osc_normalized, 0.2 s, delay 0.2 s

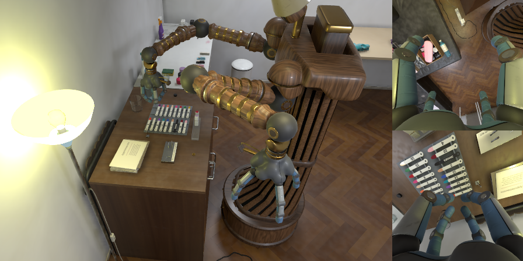R 746 15 1060, -1 0 -100, 91 41 -1, 30, tips 0 -25 179, 25 0 179, 0 25 179, -25 0 179. L 162 734 1255, 0 0 -100, 34 -94 0, 195, tips 0 110 179, 110 0 179, 0 -110 179, -110 0 179. Base. Camera 311 1361 2062, 10 -74 -67, -99 -14 0

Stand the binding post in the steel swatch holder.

[0.038, 0.086, -0.090, -0.005, 0.001, -0.226, 0.69, 0.000, 0.000, 0.000, 0.000, 0.000, 0.000, 0.000, 0.000, 0.000, 0.000, 0.000, 0.000, 0.000, 0.000, 0.000, 0.000, 0.000, 0.000, -1.00, 0.000, 0.000, 0.000, 0.000, 0.000, 0.000, 0.000, 0.000, 0.000, 0.000, 0.000, 0.000, 0.000, 0.000, 0.000]
